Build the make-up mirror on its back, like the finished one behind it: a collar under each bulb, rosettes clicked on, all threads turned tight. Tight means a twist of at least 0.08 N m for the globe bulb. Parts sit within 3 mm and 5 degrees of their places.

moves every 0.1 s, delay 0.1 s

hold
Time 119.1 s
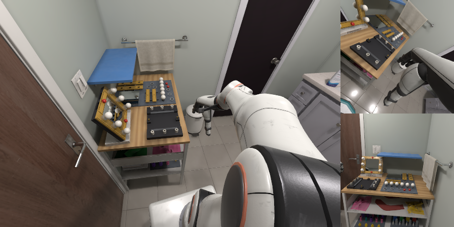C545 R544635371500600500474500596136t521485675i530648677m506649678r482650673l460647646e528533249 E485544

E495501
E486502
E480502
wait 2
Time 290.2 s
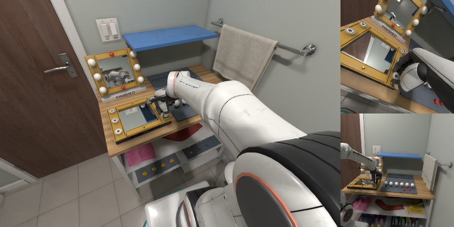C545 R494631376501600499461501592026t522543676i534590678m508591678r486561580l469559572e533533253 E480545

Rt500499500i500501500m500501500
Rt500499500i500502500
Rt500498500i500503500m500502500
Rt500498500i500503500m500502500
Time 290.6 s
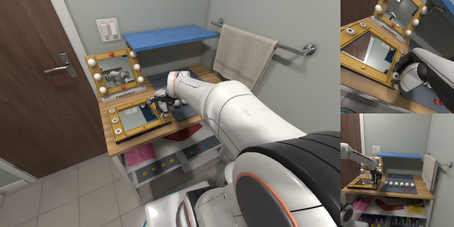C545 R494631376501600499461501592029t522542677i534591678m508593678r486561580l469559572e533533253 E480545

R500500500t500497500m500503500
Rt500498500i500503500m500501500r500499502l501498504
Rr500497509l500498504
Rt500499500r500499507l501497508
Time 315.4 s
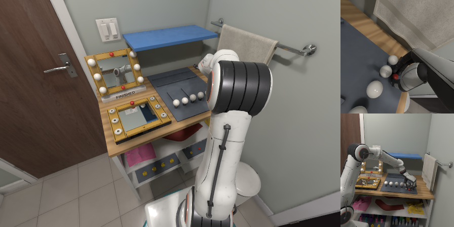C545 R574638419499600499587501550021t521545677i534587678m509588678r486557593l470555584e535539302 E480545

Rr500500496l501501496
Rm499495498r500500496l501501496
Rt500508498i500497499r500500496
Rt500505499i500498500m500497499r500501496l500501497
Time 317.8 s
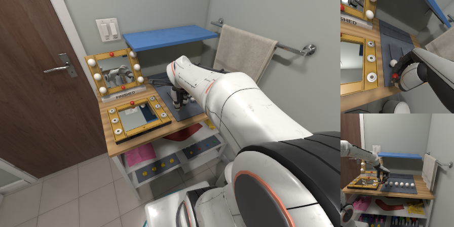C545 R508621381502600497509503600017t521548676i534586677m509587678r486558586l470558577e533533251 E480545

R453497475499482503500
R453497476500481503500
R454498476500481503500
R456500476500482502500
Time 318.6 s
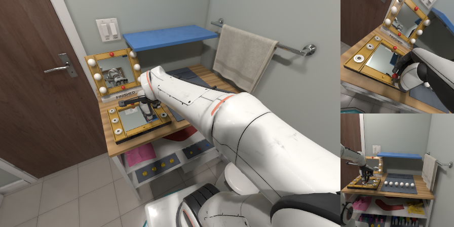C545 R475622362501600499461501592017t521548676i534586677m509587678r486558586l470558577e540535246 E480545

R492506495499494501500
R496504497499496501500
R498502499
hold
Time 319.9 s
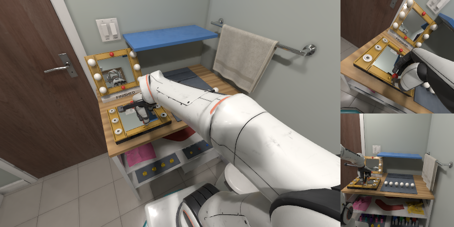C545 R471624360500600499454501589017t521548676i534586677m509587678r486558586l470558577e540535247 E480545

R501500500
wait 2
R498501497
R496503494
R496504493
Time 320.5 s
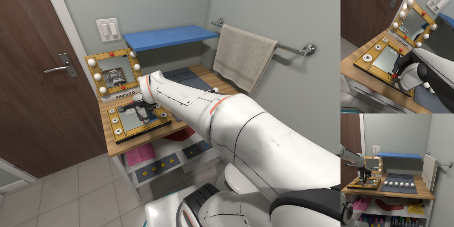C545 R471625360500600499454501589017t521548676i534586677m509587678r486558586l470558577e541535247 E480545

R497504494
R499505497
R499505498
R500504499
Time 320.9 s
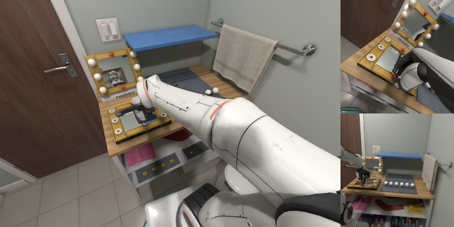C545 R470627358500600499454501589017t521548676i534586677m509587678r486558586l470558577e542535247 E480545

R500503500
R500502500
R501502500
R501502500
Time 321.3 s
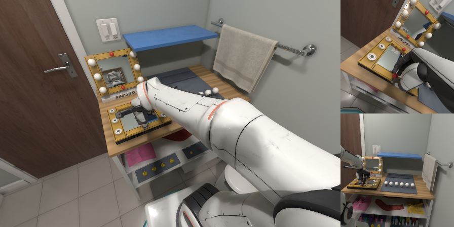C545 R469628357500600499454501589017t521548676i534586677m509587678r486558586l470558577e542535247 E480545

R501503500
R500503500
R501503500
hold
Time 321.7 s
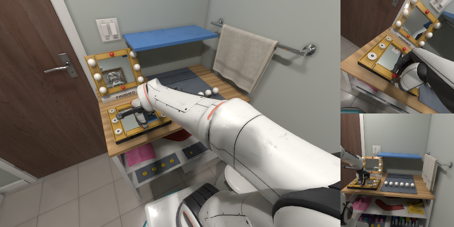C545 R470630358500600499454501589017t521548676i534586677m509587678r486558586l470558577e541535248 E480545

hold
hold
Rt500502500m500498500
Rt499500500i500499500m500499500
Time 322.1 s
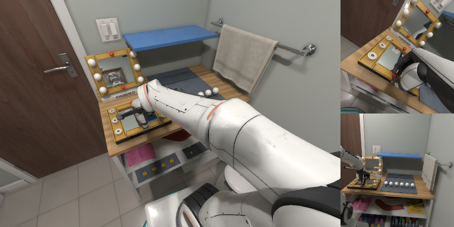C545 R470630358500600499454501589017t521548676i534586677m509587678r486558586l470558577e541535248 E480545

R500499500t500499500i500501500m500501500
R500498500
R501497500t501511497i499497499m500494498r500499507l500498506
R501496500t502523493i498490497m499488496r500499503l500499503
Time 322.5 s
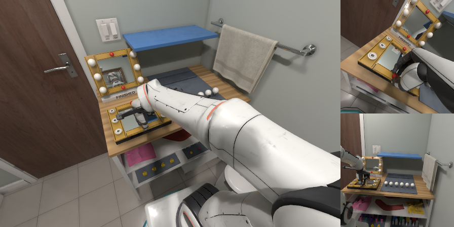C545 R470630358500600499454501589020t521546677i534586677m509588678r486558586l470558577e541535248 E480545

Rt503531489i498486496m499485494r500501498l500500499
R500498500r500500496l501501497
R500499500i498487495m500486493r500501496l501501497
R500500500i497487495m500485493r500501496l501501497
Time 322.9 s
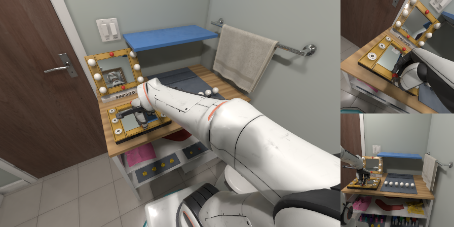C545 R470629357500600499454501589013t522551676i534584677m508586678r486558586l470557578e541535247 E480545

R501503500l500501497
R501505500m499486494r499501496l500501497
R500507500
R500507500t502528489r499501497l500501498
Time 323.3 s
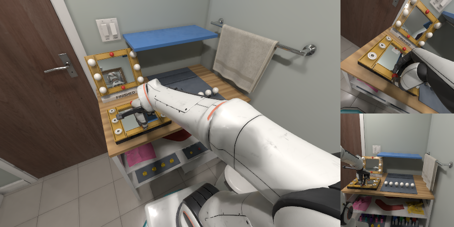C545 R470630357500600499454501589013t522551676i533584677m509585677r486559582l469558575e541535248 E480545

R501509500
R501510500
R501511500
hold
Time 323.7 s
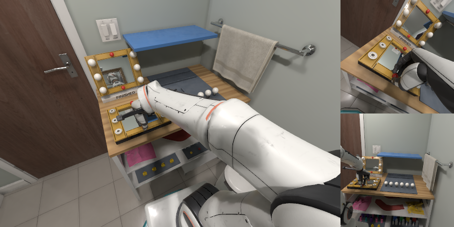C545 R469631358500600499454501589013t522550676i533584677m508585677r485560580l469559573e541534248 E480545

R501509500
R501505500
R501501500
R501497500
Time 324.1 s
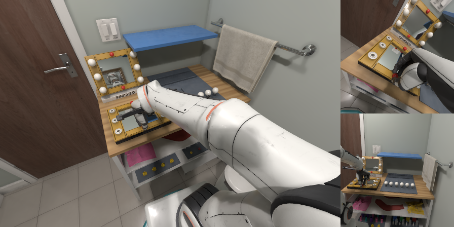C545 R469631357500600499454501589013t522550676i533584677m508585677r485560580l469559573e541534248 E480545

R501496500t501515495i499494498m500493497
R501496501t500499500i500499500m500499500
Rt500498500i500501500m500501500
Rt500498500i500502500m500502500
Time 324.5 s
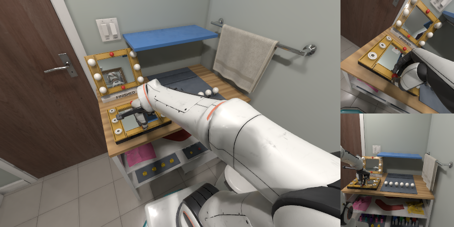C545 R470630358500600499454501589014t522549676i533584677m508585677r485560580l469559573e541535248 E480545

hold
Ri500501500m500501500
Rt500497500r500500504l501497504
Ri500501500m500501500r500498505l500498504
R500501499i500502501r500498510l501498508
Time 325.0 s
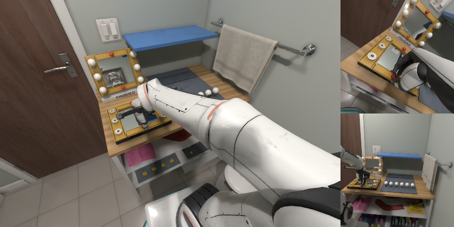C545 R470629358500600499454501589018t522547676i533586677m508587677r486559582l469557575e541535247 E480545

R500502500t500499501l501499506
R501501500i500502500r500499508l501499507
Rt500507498i500497499m500497499r500500503l501499503
Rt500502500i500498500m501499500r500500503l501500502
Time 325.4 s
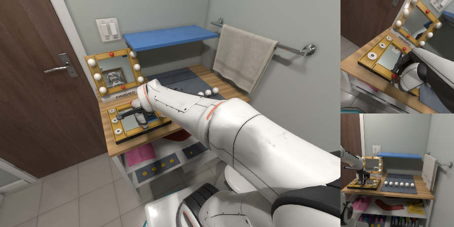C545 R470630358500600499454501589022t522545677i533588678m508588678r486557591l469556582e541535248 E480545

R500500500t500505499i500499500m500499500r500500501
Rt501513496i499495498m500495498r500500497l500501497
Rt502523492i498491497m499490496r500500496l501500496
Rt502520493m500492496r500500496l501501496
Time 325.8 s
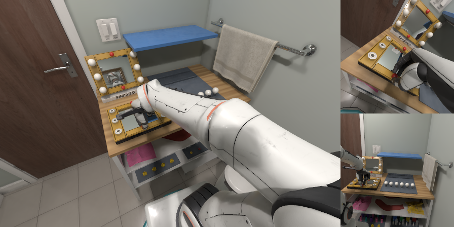C545 R470630357500600499454501589012t521551675i533585677m509585677r486557591l470556582e541535248 E480545

Rt502517494i499493498m500493497r500500496l501501496
Rt501512496i500495498m500495498r500501496
R500499501r500501496l500501497
R500498501t501511497i499496499r500501496l500501497
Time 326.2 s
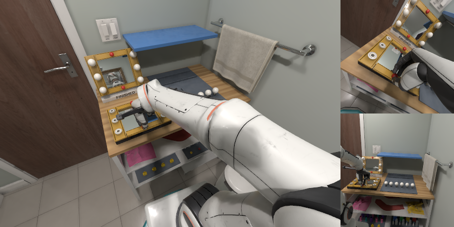C545 R470630357500600499454501589011t521552675i533584677m509585677r486558586l470557578e541535248 E480545

R500497500t501507498i499499500m500498499r500501496l500501497
R500496500t500501500i500501501m500500501r500502498l500500499
Rr500501501l501499501
Rm500499500r500500503l501499503
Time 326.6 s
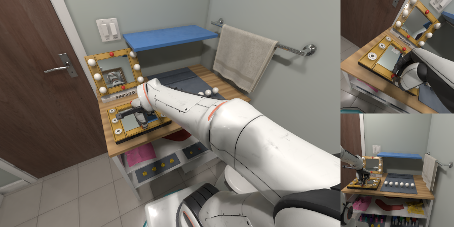C545 R470629357500600499454501589010t521553675i533585677m509585677r486559583l469558575e541535247 E480545

Rt500495502m500501501r500498511l501498509
hold
R501500500t500496501
hold
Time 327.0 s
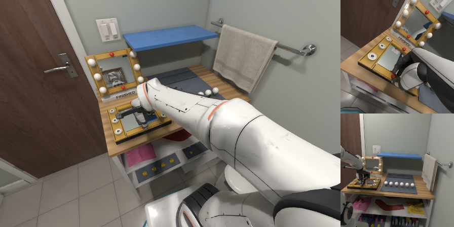C545 R469629357500600499454501589016t521548677i533585678m509585678r486557593l470556584e542535247 E480545

Rt500495500i500505501m500505500
R501499500
R501495500t500495500i500505500m500504500
R501491501500499500500t500492500i500508500m500507500
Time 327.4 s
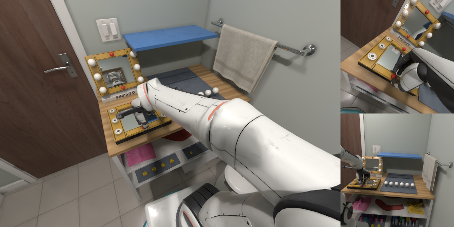C545 R470628357500600499454501589026t521543677i533590678m509590678r486557594l470556584e542535247 E480545

R502488502t500489500i500511500m500510500
R504489504500498500500m500509500
R507489508500497499500
R512489513499496499500
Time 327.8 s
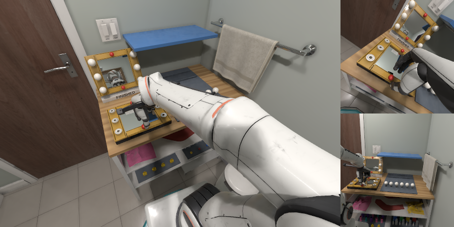C545 R471624359501600499451501587047t521533677i533601678m509600678r486557594l470556584e541535246 E480545

R517489520499495499500
R521491525499494498500
R524492530499494498500
R527493532499494498500
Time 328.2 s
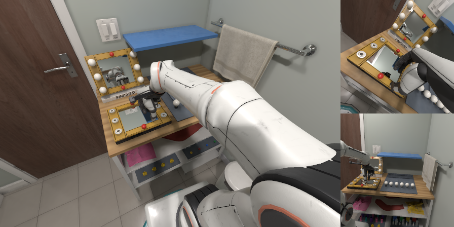C545 R479620368503600498445504583047t521532677i533601678m509601678r486557594l470556584e537534250 E480545

R530494533500493499500
R531495533500492500500
R533496534501491500500
R534497535501491500500
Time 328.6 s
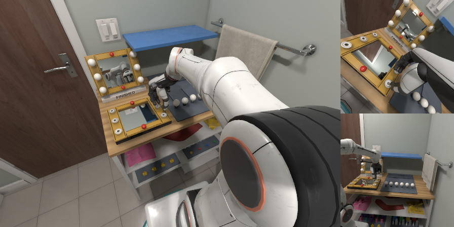C545 R492617383504600497436505576047t521532677i533601678m509601678r486557594l470556584e531532261 E480545

R534498534501491501500
R533500532501491502500
R528502526502492502500
R521504518502493501500
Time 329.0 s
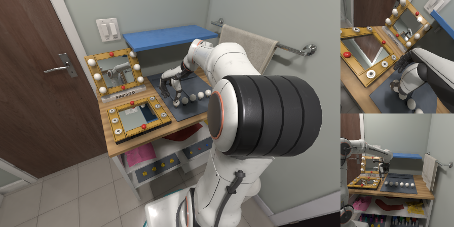C545 R507617398501600499424502565047t521532677i533601678m509601678r486557594l470556584e530533280 E480545

R513505510501495501500
R507505506500497501500
R503503502
R502501500501499500500
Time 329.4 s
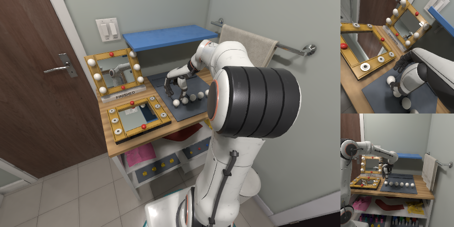C545 R511619402500600499421500561047t521532677i533601678m509601678r486557594l470556584e531534285 E480545

hold
hold
hold
hold
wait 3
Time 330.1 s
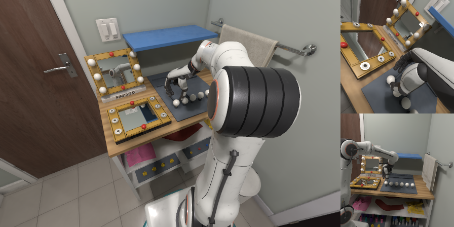C545 R511619402500600500420500561047t521532677i533601678m509601678r486557594l470556584e531534285 E480545

R501511500
R502521500
R502522501
R501516500
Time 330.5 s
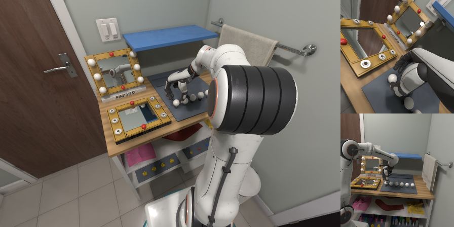C545 R511625402500600500420500561047t521532677i533601678m509601678r486557594l470556584e532534287 E480545

R500513500
R500510499
R500505499
hold
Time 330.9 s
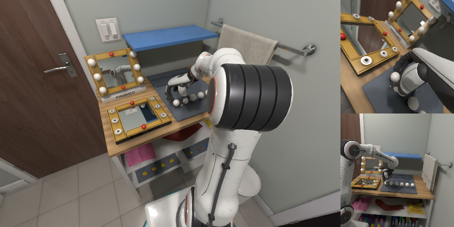C545 R511631402500600500420500561047t521532677i533601678m509601678r486557594l470556584e532535289 E480545

R501499499
Rt500507500i500494500m500494500
Rt500513500i500488500m500488500
Rt500503500i500499500m500499500
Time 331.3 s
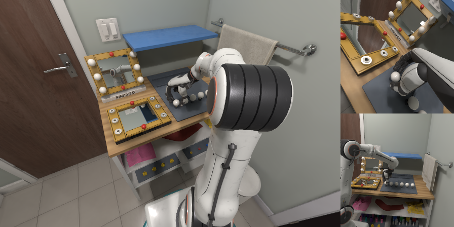C545 R512631402500600500420500561035t521539677i534595678m509595678r486557594l470556584e532535289 E480545

Rt501506499i500498499m500498499r500500499l500500499
Rt501511497i499496498m500496497r500500496l500500496
Rt502516496i499491498m500491497l501500496
R500495500r500500496l501501496
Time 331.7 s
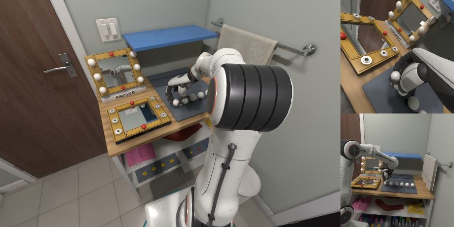C545 R512631402500600500420500561031t521542676i533594678m509594677r486557591l470556582e532535289 E480545

R500489500r500500496l501501496
R499485499500499500500m500494498r499500496
R498486499500498500500r499501496l500501497
R495488499500495499500r500501496l500501497
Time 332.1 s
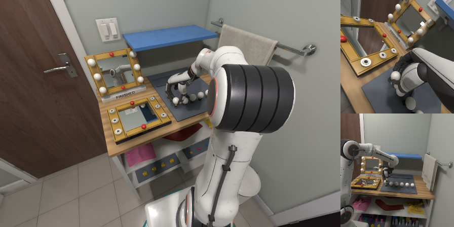C545 R511626403500600500420500559030t521542676i534593678m509593677r486557586l470557577e532534288 E480545

R492489498499493499500
R486488498499490499500t501514496r500501496l500501497
R478486497499487499500
R470485496499484499500
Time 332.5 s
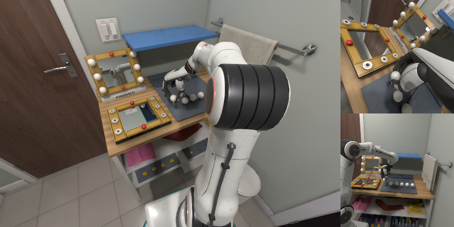C545 R506621402502600500413501549030t521542676i534593678m509593677r486558581l469558574e531535289 E480545

R465485495499482499500r499502499l500501499
R461487494499481499500
R459488493498481499500
R458489493498481499500t501513497r500502499
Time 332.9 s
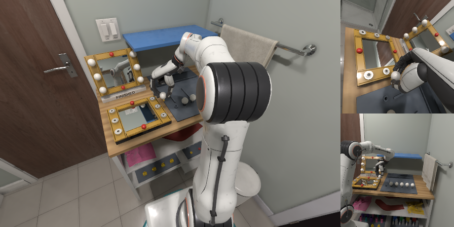C545 R488615399505600499402505520030t521542676i534593678m509594677r486560580l469560572e527537296 E480545

R458491492499481500500
R457492491499481500500
R457493491498482500500
R456493490498482500500
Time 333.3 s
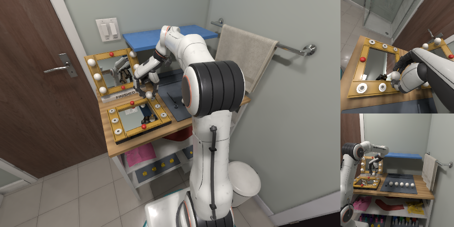C545 R472612396507600499400507494030t521542676i534593678m509593677r486561579l469560572e523540302 E480545

R456494489499482500500
R456494488500481500500
R457495488500481500500
R456496488499482500500
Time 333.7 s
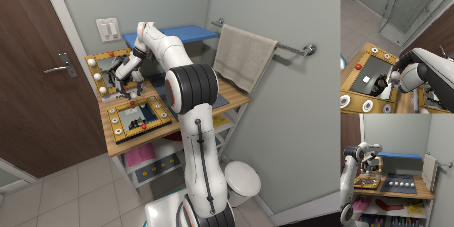C545 R450609391508600501408508462030t521542676i534593678m509593677r486561579l469560572e512547312 E480545

R457497488499482500500
R460499489499482501500
R462501490499483502500
R467503493499485503500
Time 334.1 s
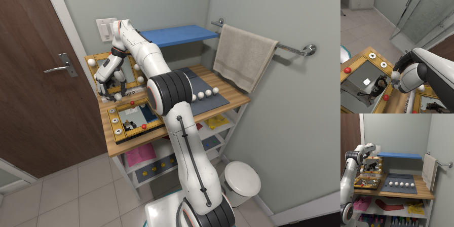C545 R434609387508600502420508441030t521542676i534593678m509593677r486561579l469560572e503554318 E480545

R473505496498486503500
R478507497498488503500
R482510498498489503500
R488509498499491503500
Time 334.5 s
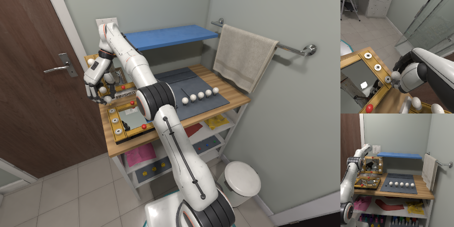C545 R421611385504600501433504426030t521542676i534593678m509593677r486561579l469560572e492567326 E480545

R493508499499493503500
R496505499499495502500
R498505500499497501500
R500503500
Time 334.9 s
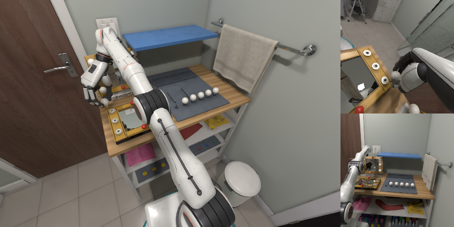C545 R417615385500600500442500419030t521542676i534593678m509593677r486561579l469560572e487578331 E480545

hold
R501499499
R501499499500499500500
hold
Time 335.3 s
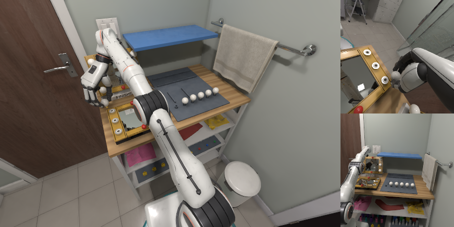C545 R417615385500600500442500419030t521542676i534593678m509593677r486561579l469560572e487580332 E480545

hold
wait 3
R502499499
R503499499
hold
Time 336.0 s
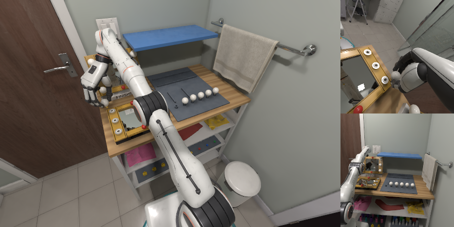C545 R417616385500600500442500418030t521542676i534593678m509593677r486561579l469560572e487580332 E480545

hold
hold
R507500499
R511502499498500500500
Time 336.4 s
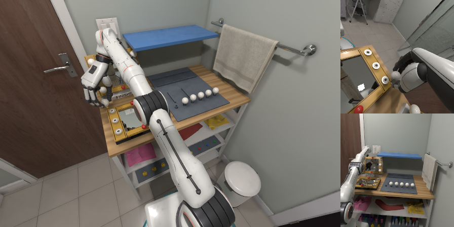C545 R418616385500600500442500418030t521542676i534593678m509593677r486561579l469560572e488578331 E480545

R513503499
R511506499497500500500
R508505498497500500500
R504506500498500500500
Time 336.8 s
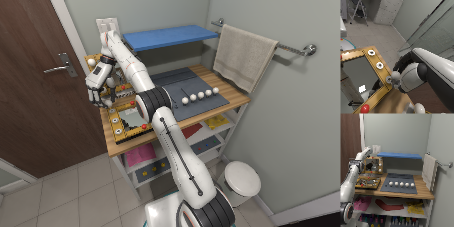C545 R422618384500600496442497418030t521542676i534593678m509593677r486561579l469560572e490575331 E480545

R502504499
R502503499
R502502499
R501502500
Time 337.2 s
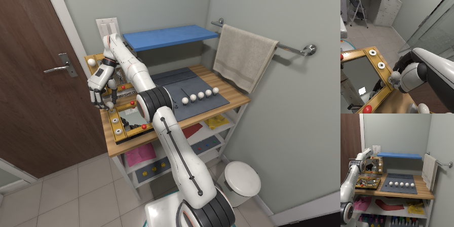C545 R423620384500600495442496418030t521542676i534593678m509593677r486561579l469560572e491575331 E480545

R501502499
R501502499
R502502499t502514496
R501503499
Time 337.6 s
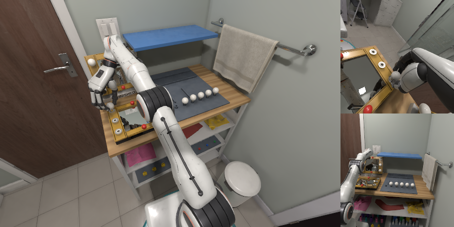C545 R423622384501600495442496418030t521542676i534593678m509593677r486561579l469560572e491574331 E480545

hold
R502500499
hold
hold
R502500499500508500500
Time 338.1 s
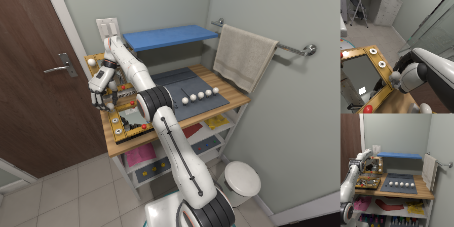C545 R423622384500600495442496418030t520542676i533593678m509594677r486561579l469560572e491574330 E480545

R502500499500516500500t504514497
R502500499500518500500
R502500499500519501500
R502500499500519501500
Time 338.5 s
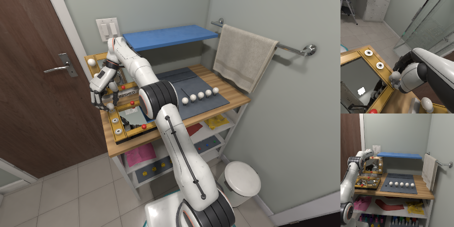C545 R423622384500600494426496433030t521542676i534593678m509594677r486561579l469560572e497562324 E480545

R503500499501519501500
R503500499501519500500
R503500499501518500500
R502500499501518501500
